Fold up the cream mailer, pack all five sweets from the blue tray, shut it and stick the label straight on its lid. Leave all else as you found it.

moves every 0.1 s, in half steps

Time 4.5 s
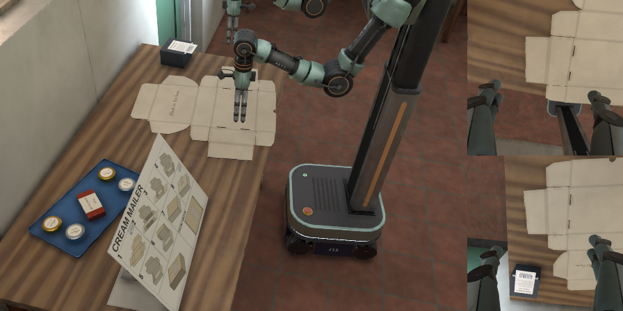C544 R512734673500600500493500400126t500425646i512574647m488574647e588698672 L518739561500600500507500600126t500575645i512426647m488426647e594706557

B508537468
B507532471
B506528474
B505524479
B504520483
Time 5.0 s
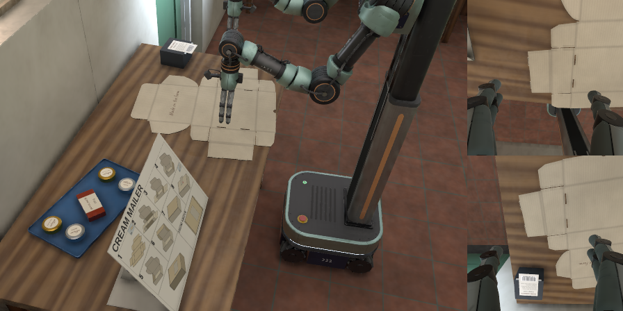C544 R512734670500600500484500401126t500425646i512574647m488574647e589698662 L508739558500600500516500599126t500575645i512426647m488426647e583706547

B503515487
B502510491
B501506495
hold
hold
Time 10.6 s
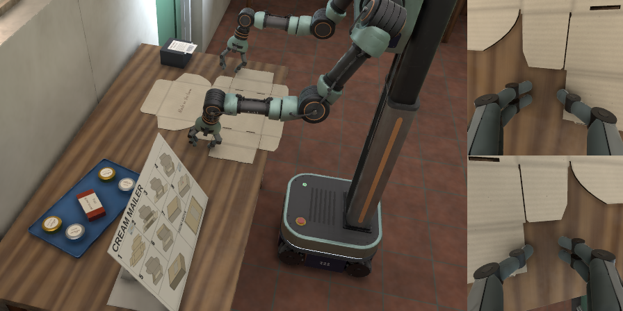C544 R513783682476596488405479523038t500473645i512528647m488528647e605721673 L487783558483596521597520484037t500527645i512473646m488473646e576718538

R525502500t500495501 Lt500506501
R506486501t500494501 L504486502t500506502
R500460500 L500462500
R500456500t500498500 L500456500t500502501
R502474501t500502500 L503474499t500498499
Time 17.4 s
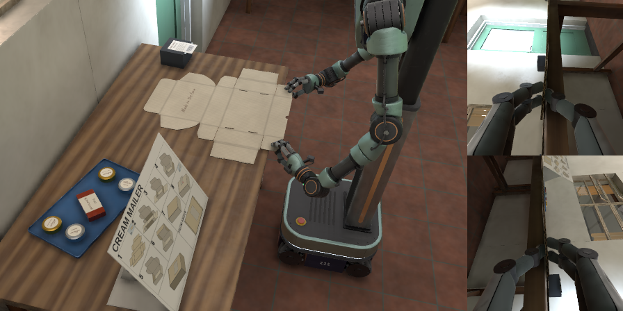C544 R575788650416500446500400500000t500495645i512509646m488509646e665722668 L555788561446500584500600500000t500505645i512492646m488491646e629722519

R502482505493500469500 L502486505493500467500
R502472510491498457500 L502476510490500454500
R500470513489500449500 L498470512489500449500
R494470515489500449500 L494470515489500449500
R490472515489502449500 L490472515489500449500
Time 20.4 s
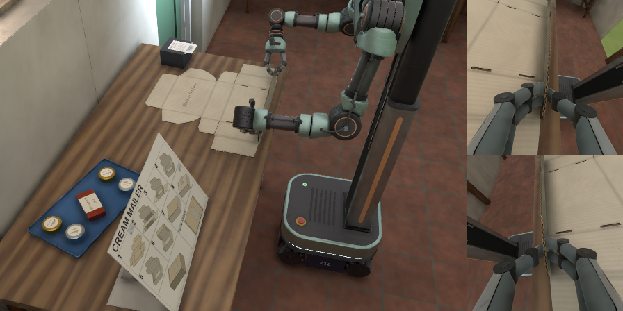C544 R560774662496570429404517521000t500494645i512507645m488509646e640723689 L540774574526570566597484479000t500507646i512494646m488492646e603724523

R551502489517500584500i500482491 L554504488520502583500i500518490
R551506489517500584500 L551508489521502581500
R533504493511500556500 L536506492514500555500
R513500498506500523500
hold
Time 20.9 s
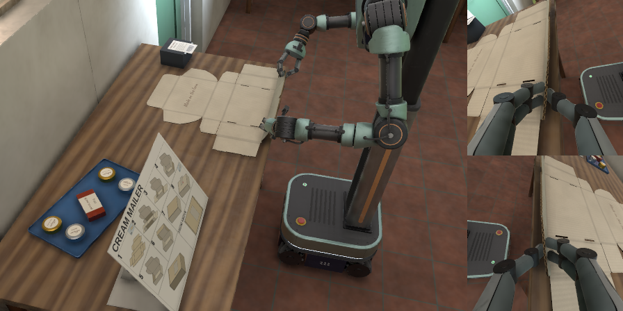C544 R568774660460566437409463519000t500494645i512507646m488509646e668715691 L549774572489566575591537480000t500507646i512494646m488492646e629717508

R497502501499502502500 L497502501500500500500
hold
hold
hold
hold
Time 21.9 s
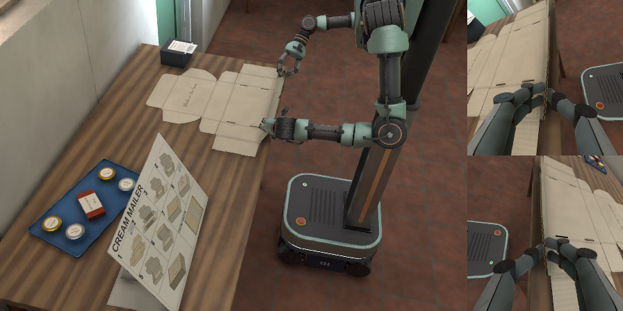C544 R568775661459566437409463520000t500494645i512507646m488509646e668715691 L548775572489566575591537480000t500507646i512494645m488492646e629717508

R484492501513468500500t500521488i500484492m500483492 L486492506487532507500t500478488i500515493m500517492
R469486499529434501500t500519490i500486493m500485493 L470486514475566514500t500480490i500513494m500515493
R453482495538416502500t500517491i500487494m500486494 L460482524467584516500t500482491i500512494m500513494
R452484488540416501500t500516492i500488494m500488495 L462484530465584515500t500483491m500512494
R457482479536426501500t500515492m500489495 L470484536467572516500t500484492i500512494m500511495
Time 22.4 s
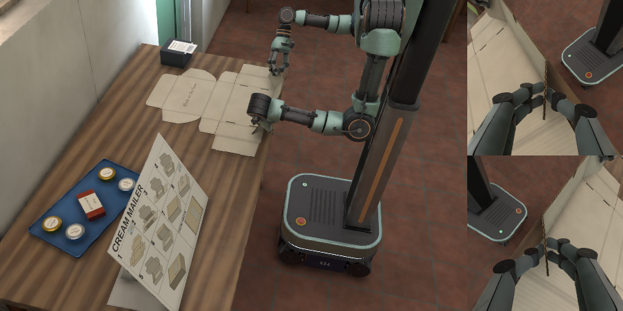C544 R560772660494582443417464457000t500494645i512508646m488508646e646724684 L542772576519582554558535426000t500507646i512492646m488492646e611725525

R467486473530444500500t500514493i500488494 L480488539475556514500t500485493i500512495m500510496
R470490466518464496500t500513494i500488495m500490496 L487492543482538504500t500486493
R472492463508480493500i500489495 L492496545488522496500i500511495
R479496462503490495500t500512494i500490496m500487495 L497500544t500487494i500510496
R487498464i500492496m500485493 L505502539i500509496m500515493
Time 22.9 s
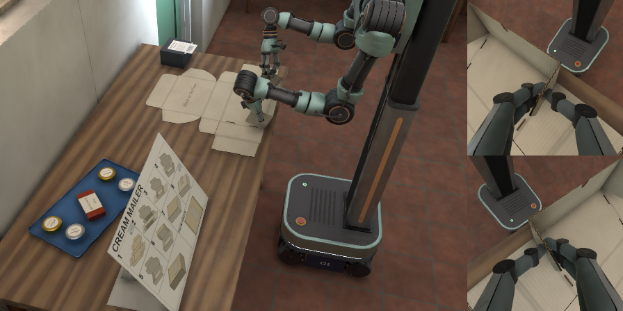C544 R553770653509588454429473435000t500493645i512505645m488514649e626727666 L538770586528588539537527411000t500506645i512494645m488486648e600727547

R495498466 L513502532500500500500t500488495i500508497m500515493
R500500470i500494497m500483492 L514502525500500500500
R500500475i500496498 L511504522i500506498m500518492
R500502482t500516493i500495498m500484493 L508504515t500485493i500506497m500517493
R503502495 L505506503
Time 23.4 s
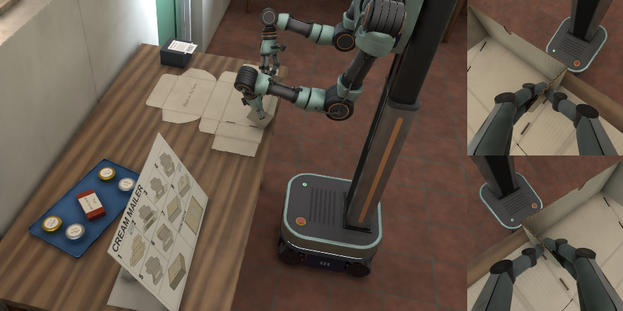C544 R553770650510589455430474433002t500490646i512504645m488515649e624727662 L539770588529589536535526410001t500508646i512495645m488484649e600726552

R507502508 L504504488
R525502518498506504500 L515504472504494502500
R545500522499506506500 L532502460503494506500
R571500515497508510500t500513494i500492496 L559504457507492508500t500488495i500509496
R586502504496510512500 L578504460509490509500
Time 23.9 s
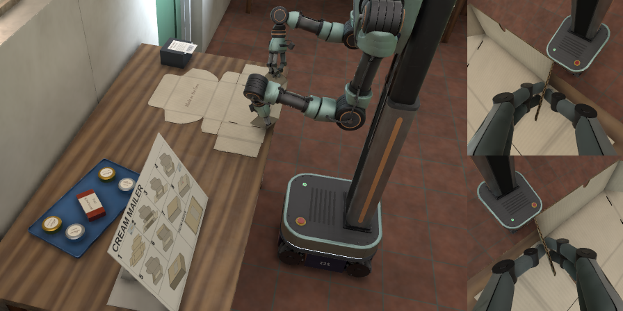C544 R563770655503588453429469436000t500493645i512506645m488511647e636728669 L546770579523588541537531413000t500506645i512493646m488489647e608728542

R590502493497510510500i500490495m500489496 L585502468507490508500i500511495m500511497
R588500488497506510500 L586502473505494507500t500487494m500509497
R580500486500502509500m500492497 L578500480505498507500
R568500486500500509500 L569500484503500508500
R549498488 L550498490502500505500
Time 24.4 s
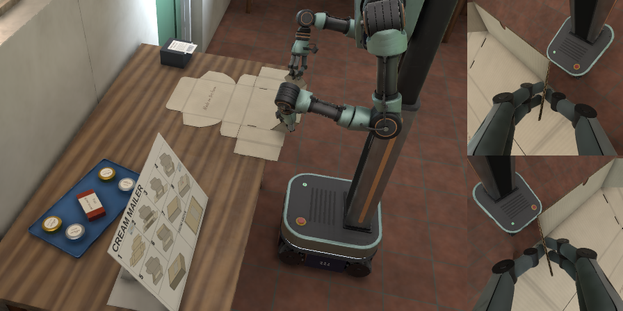C544 R583770652494588453430463439000t500493645i512506645m488510647e663722671 L566771574514588545538537415000t500506645i512492646m488489647e632724528

R533498493 L531498492
R514498496500500500500i500489494 L514500496i500512494m500508497
R503500499
L500500500m500507497
Rm500493498 Li500513494
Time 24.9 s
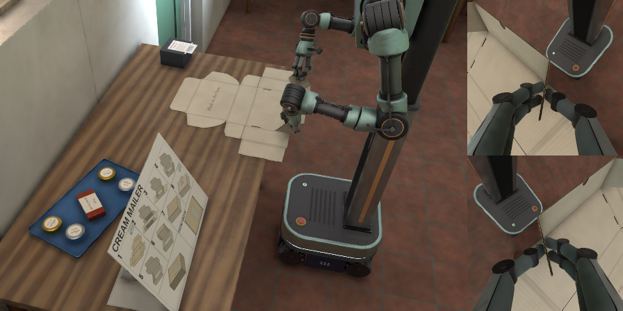C544 R585770651494588453430463439000t500493645i512506645m488510647e668720671 L568771573514588545538537415000t500506645i512492646m488489647e636722525

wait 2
Rt500507498i500494498m500496499
Rt500499500i500499500m500500499
Rt500499500i500501500m500501500
Rt500497499i500503499m500503499
Rt500497500i500504500m500504500
Rt500491500i500509501m500508500
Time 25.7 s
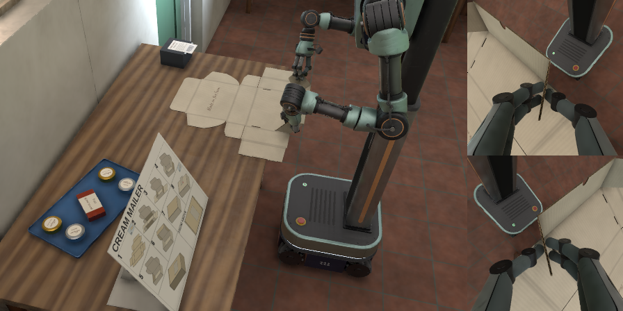C544 R585770651494588453430463439004t500490645i512509645m488513647e668720671 L568771573514588545538537415000t500506645i512492646m488489647e636722525

Rt500483500i500516501m500514500
Ri500514501m500511500
Rt500491500 Li500514493m500506498
hold
Ri500502500
hold
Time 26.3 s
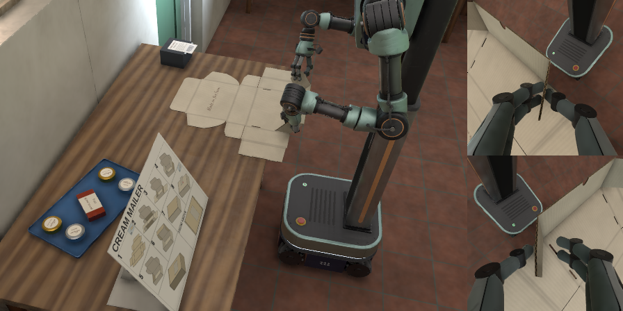C544 R585770651494588453430463439035t500473646i512526646m488526647e668720671 L568771573514588545538537415000t500506645i512492646m488489647e636722525

hold
hold
R502488505
R503470515
R505458525 L504502500501500503500
R504452527 L510506498502500510500
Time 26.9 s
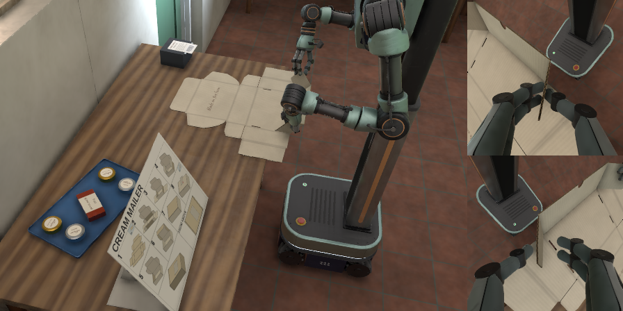C544 R586764655494588453430463439036t500473646i512526646m488526647e668719679 L568771573513588546538538416000t500506645i512492646m488489647e636722525

R489464530495512488500 L515510497503500515500
R460486538487532468500 L518514496505500521500
R440506545480546451500 L516518495505500521500
R433512550478550448500 L515522497504500522500i500515492m500505498
R435512550478550448500 L513522498505500521500
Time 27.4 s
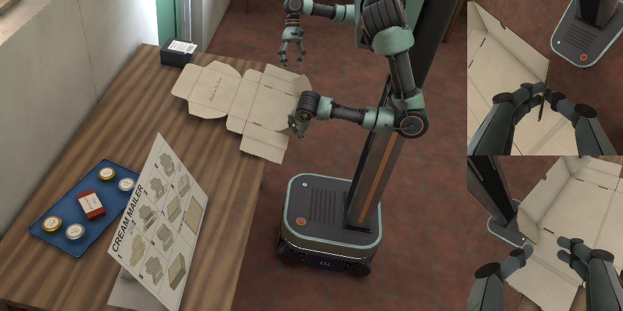C544 R574763665506581441406485471036t500473646i512526646m488526647e652719695 L572775572497587549530547417000t500506645i512493646m488489647e648716521

R440510550478550448500 L514520499505500521500
R440510550479552446500 L513514498505500516500
R444512545481552447500 L507508499503500511500
R444514543479552446500
R446514537479552446500 L501502498
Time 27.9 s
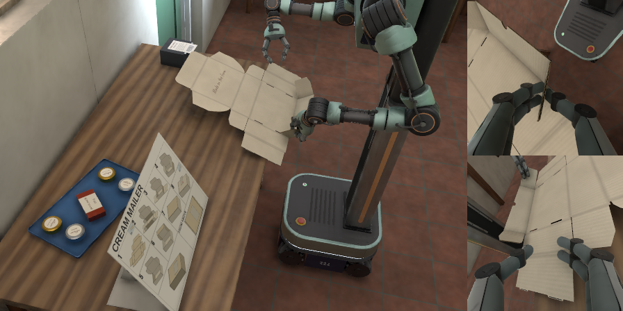C544 R558765677509562422406532514036t500473646i512526646m488526647e630718700 L574778572488585551525553419000t500506645i512493645m488489647e655711519

R447512533481552447500
R446512526481552447500
R448512518478552448500
R448514509479552446500
R448512500481552447500
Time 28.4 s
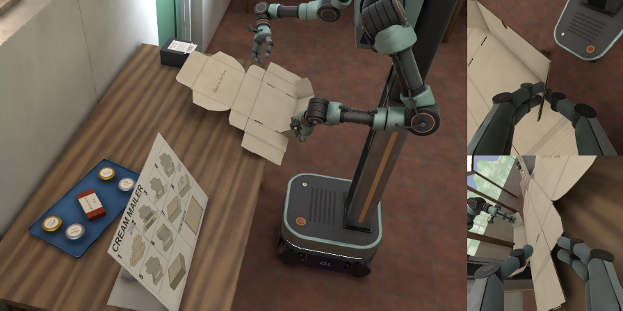C544 R544768682496543410447576539036t500473646i512526646m488526647e613715700 L574778572488585551525553419000t500506645i512493645m488489647e655711519

R447512488481550447500
R460508486486540459500
R480502492492520480500
R496500498
hold
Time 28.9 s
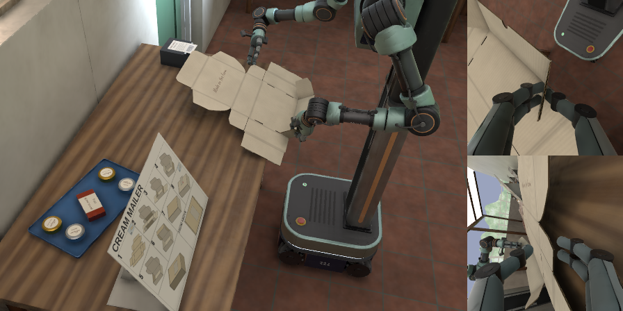C544 R536770680485537408476589540036t500473646i512526646m488526647e608714698 L574778572488585551525553419000t500506645i512493645m488489647e655711519

L502500501
R503502490500502500500
R505510473501502498500
R505518460499502497500
R505520455499504497500
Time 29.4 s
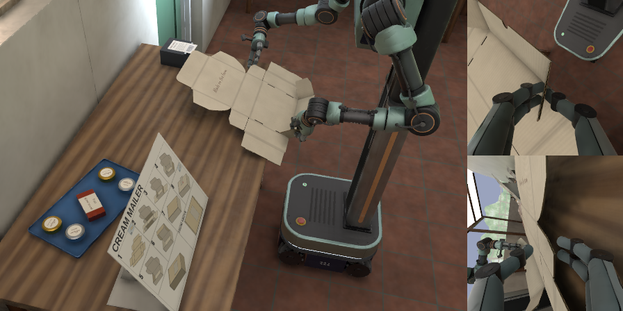C544 R537773674484537409478589540036t500473646i512526646m488526647e610716696 L574778572488585551525553419000t500506645i512493645m488489647e655711519

R503514463499504497500
R503506481
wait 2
R502498501
hold
Rt500505500i500495500m500494500
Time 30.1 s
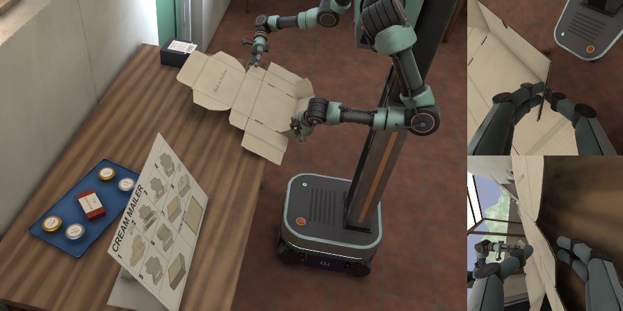C544 R537774671483537409480589540036t500473646i512526646m488526647e611718693 L574778572488585551525553419000t500506645i512493645m488489647e655711519

hold
Rt500505500i500495500
Rt500505500i500495500m500494500
Rt500505500i500495500m500494500
Rt500505500i500495500m500494500
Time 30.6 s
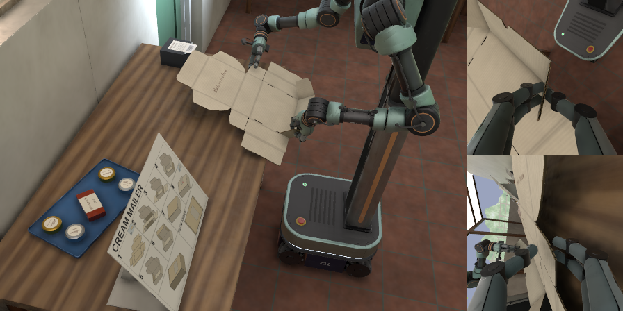C544 R537774671483537409480589540020t500481646i512519647m488518647e611718693 L574778572488585551525553419000t500506645i512493645m488489647e655711519

Rt500505500i500495500m500494500
Rt500505500i500495500m500494500
Rt500505500i500495500m500494500
Rt500505500i500495500m500494500
Rt500505500i500495500m500494499
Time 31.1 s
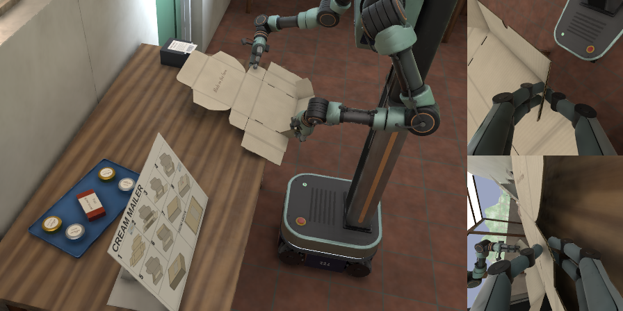C544 R537774671483537409480589540005t500488646i512512647m488510647e611718693 L574778572488585551525553419000t500506645i512493645m488489647e655711519

Rt500505500i500495500m500494499 Lt500486493
Rt500500499i500495500m500499499
Rt500502499i500499500m500497499
Rt500511495i500493497m500490496
Rt500521489i500487493m500483492
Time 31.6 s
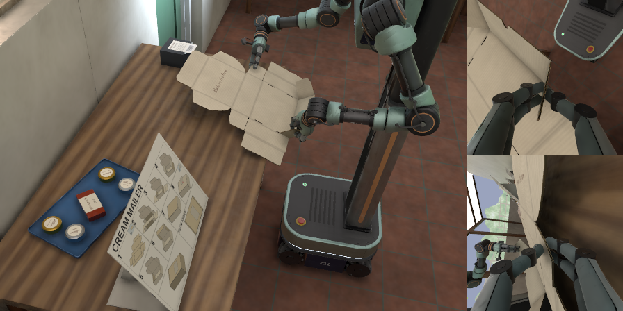C544 R537774671483537409479589540000t500491645i512507647m488508647e611718693 L574778572488585551525553419000t500506645i512493645m488488647e655711519

Rt500526485i500482490m500478489
Lt500493497i500508496m500503499
Rm500479489 Lt500501500i500501500m500501500
Lt500502500i500499500m500499500
Lt500503500i500498500m500497500
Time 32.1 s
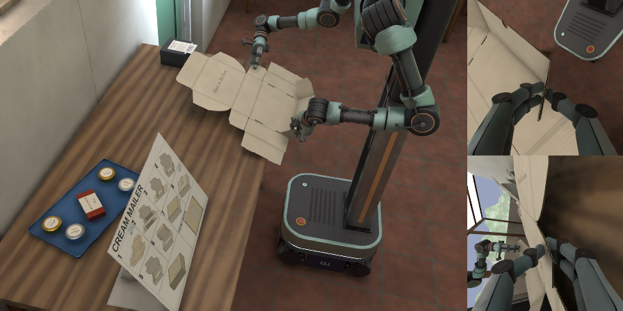C544 R537774671483537409479589540000t500493645i512506646m488507647e611718693 L574778572488585551525553419001t500508646i512492646m488488647e655711519

Lt500503500i500496500m500496500
Lt500510500i500491500m500492500
Lt500517500i500483501m500486500
Lt500516500i500487501m500489500
Rt500523486i500481489 Lm500494499
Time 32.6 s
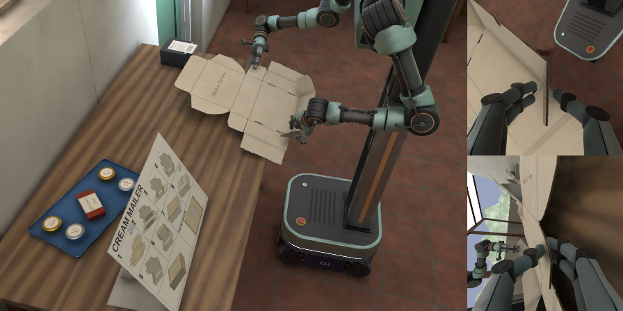C544 R537774671483537409480589540000t500493645i512507646m488506646e611718693 L574778572488585551525553419030t500523646i512477647m488476647e655711519

Lt500504500i500497500
hold
Li500499500
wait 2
R503494499 L504488493
R503488499 L505472482
